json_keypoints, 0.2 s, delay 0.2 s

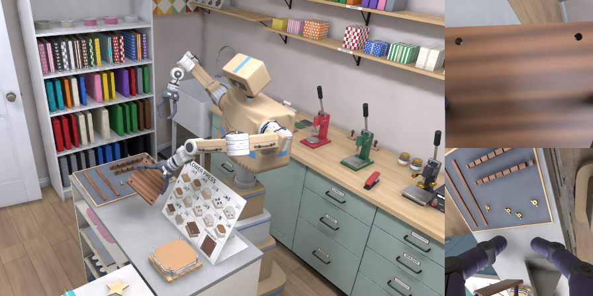R 351 -306 1183, 37 16 -91, -92 23 -33, 25, tips 0 -21 146, 0 21 147. L 571 63 1049, 57 -45 -69, 59 -37 72, 126, tips 0 86 139, 0 -84 140. Base. Camera 1019 1486 2031, -44 -76 -48, -88 48 5
{"right": {"points": [307.1, -325.7, 1292.8, 372.2, -311.2, 1190.4, 330.5, -300.6, 1175.6], "thumb": [0.0, -21.3, 145.6], "index": [0.0, 20.8, 146.6]}, "left": {"points": [502.7, 116.0, 1131.1, 614.2, 35.9, 1101.5, 528.6, 89.2, 995.7], "thumb": [0.0, 86.2, 138.7], "index": [0.0, -84.2, 140.5]}, "base": [0.0, 0.0, 0.000]}

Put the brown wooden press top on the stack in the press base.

{"right": {"points": [290.9, -342.9, 1295.8, 356.7, -363.4, 1195.0, 324.6, -335.9, 1178.6], "thumb": [0.0, -21.2, 145.5], "index": [0.0, 20.6, 146.6]}, "left": {"points": [528.4, 181.0, 1108.2, 631.2, 99.3, 1058.4, 556.1, 188.8, 970.7], "thumb": [0.0, 62.4, 147.6], "index": [0.0, -44.5, 151.3]}, "base": [0.1, 0.1, 0.001]}
